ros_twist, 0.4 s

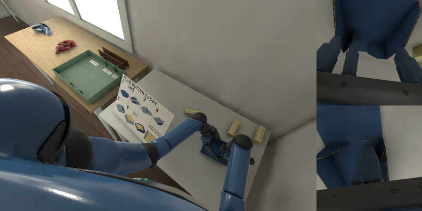R 452 -211 35, 0 -1 -100, -100 8 0, 0. L 487 -147 64, -5 -62 -78, 100 -8 0, 94. Base. Camera 94 31 861, 52 24 -82, 43 -90 0

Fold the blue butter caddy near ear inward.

right_twist: {linear: {x: -0.029, y: 0.016, z: 0.000}, angular: {x: 0.00, y: 0.00, z: 0.00}}
right_gripper: {position: 0.000}
left_twist: {linear: {x: 0.000, y: 0.000, z: 0.000}, angular: {x: 0.00, y: 0.00, z: 0.00}}
left_gripper: {position: 0.094}
cmd_vel: {linear: {x: 0.000, y: 0.000}, angular: {z: 0.000}}
